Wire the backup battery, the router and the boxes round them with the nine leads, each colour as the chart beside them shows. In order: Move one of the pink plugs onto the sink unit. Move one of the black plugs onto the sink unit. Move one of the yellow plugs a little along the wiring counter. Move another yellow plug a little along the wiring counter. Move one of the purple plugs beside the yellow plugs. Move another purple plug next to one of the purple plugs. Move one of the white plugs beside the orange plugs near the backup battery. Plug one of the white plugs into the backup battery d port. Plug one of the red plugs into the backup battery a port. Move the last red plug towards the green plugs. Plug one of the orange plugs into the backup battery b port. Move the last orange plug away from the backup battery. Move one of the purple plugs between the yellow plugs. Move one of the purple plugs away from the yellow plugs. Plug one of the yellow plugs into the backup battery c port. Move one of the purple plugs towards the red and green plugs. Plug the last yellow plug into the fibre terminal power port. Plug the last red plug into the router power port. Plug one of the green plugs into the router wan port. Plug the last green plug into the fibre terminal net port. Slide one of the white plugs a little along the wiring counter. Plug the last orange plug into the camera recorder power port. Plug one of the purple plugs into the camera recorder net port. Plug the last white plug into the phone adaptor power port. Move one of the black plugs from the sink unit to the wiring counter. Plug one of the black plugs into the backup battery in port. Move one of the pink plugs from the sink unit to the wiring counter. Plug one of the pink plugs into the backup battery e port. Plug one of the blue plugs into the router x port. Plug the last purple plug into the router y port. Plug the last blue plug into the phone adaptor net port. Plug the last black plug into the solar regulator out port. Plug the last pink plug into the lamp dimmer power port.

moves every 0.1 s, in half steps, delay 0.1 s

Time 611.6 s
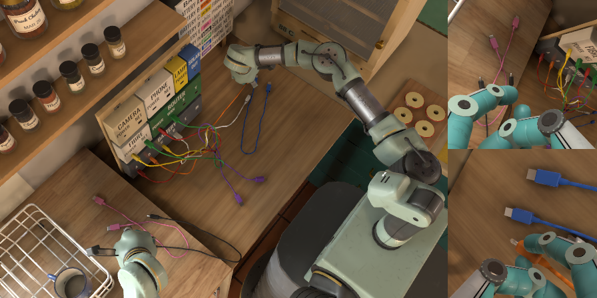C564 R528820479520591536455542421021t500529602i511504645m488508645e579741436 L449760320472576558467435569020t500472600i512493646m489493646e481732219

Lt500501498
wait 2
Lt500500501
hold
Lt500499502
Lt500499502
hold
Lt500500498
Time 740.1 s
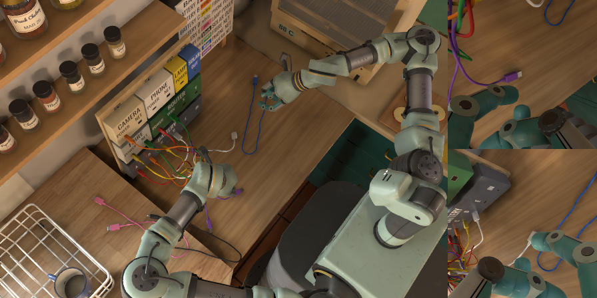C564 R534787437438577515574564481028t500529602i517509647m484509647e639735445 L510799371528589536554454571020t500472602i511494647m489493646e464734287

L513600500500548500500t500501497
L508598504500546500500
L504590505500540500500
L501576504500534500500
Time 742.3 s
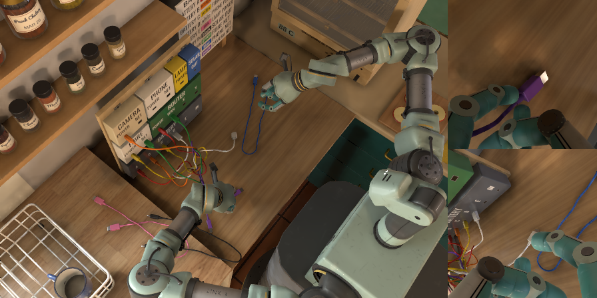C564 R534787437438577515574564481028t500529602i517509647m484509647e639735445 L512829371537585536570448550020t500472601i511494647m489493646e464756288

hold
hold
hold
Lt500500501
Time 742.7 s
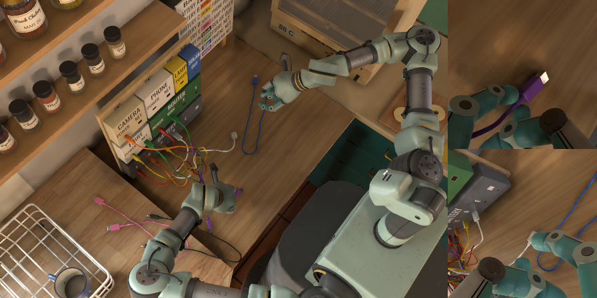C564 R534787437438577515574564481028t500529602i517509647m484509647e639735445 L513829371537585536570448550020t500472600i511494647m489493646e464756288

Lt500499502
Li488507493m512507494
hold
Lt500500498i487507492m512507493
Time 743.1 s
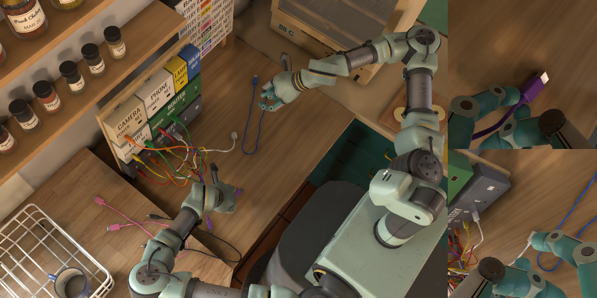C564 R534787437438577515574564481028t500529602i517509647m484509647e639735445 L513829371537585536570448550015t500472602i509497645m491497645e464756288

Li485505491m514506491
Lt500501498i484503491m515504491
Li485502492
hold
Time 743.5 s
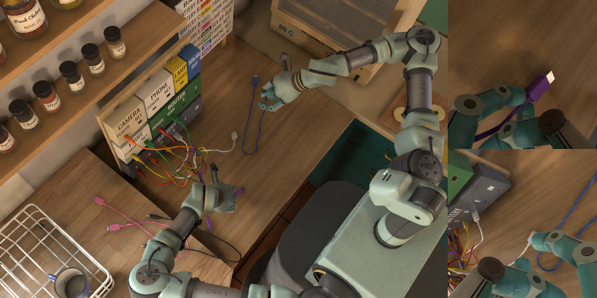C564 R534787437438577515574564481028t500529602i517509647m484509647e639735445 L513829371537585536570448550014t500472600i508500644m492499644e464756288

Lt500500501
hold
hold
hold
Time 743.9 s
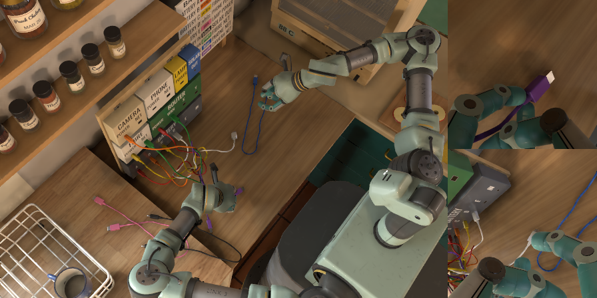C564 R534787437438577515574564481028t500529602i517509647m484509647e639735445 L513829371537585536570448550014t500472601i508500644m492499644e464756288

L502492499
L503482500
L505468506502498499500
L509454514500496497500
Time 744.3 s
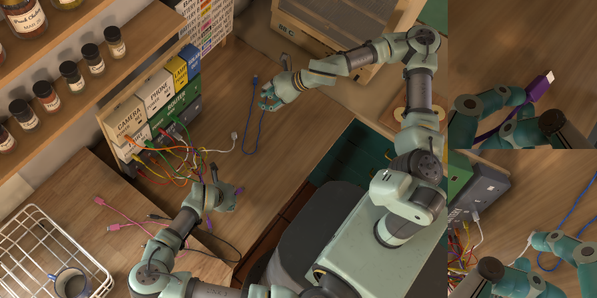C564 R534787437438577515574564481028t500529602i517509647m484509647e639735445 L513827372537585536570448550014t500472601i508500644m492499644e464755289

L512440527503492495500
L512430539504490492500
L513424549505486488500
L511420556507484486500e505474527
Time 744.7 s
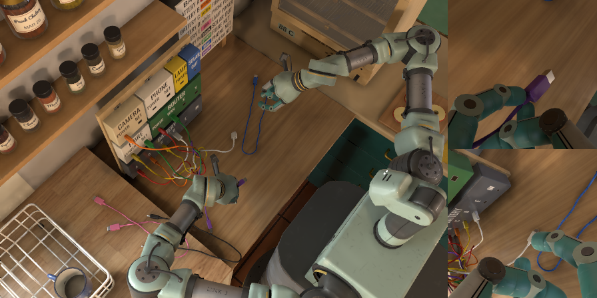C564 R534787437438577515574564481028t500529602i517509647m484509647e639735445 L514817377539583540565445552014t500472601i508500644m492499644e464751291

L508418559507480486500
L500416560507478486500
L492416559508474488500
L486416558508472488500
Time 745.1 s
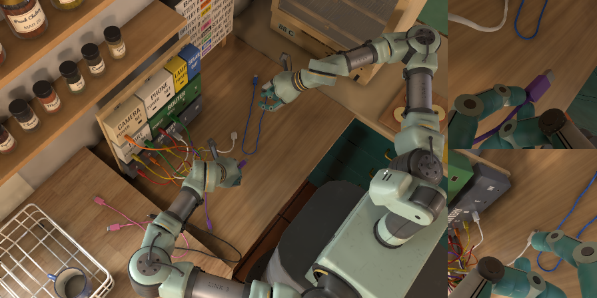C564 R534787437438577515574564481028t500529602i517509647m484509647e639735445 L515804387540579547554438557013t500472601i508500644m492499644e465746295

L478418555509470489500
L473418552509470489500
L468420545508468491500
L465422540506464492500
